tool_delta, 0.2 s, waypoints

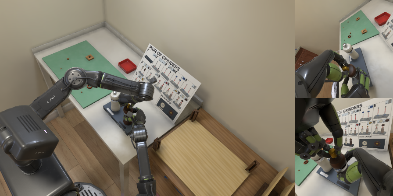R -25 1004 694, -60 61 51, 65 0 76, 41, tips 16 17 124, 24 73 126, 7 73 125, -10 43 56, -22 42 51. L -31 924 697, 1 100 2, 85 0 -52, 11, tips 15 -33 124, 24 -59 125, 6 -60 125, -10 -43 56, -22 -42 51. Base. Camera 1113, 6 78 63, 100 -7 0

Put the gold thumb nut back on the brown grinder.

R500500500500500500485t502532491i498486497m499483494r500499500l501499501 L500500505500500500489t502484495i497512496m500505498r500500500l500500500 B500500500
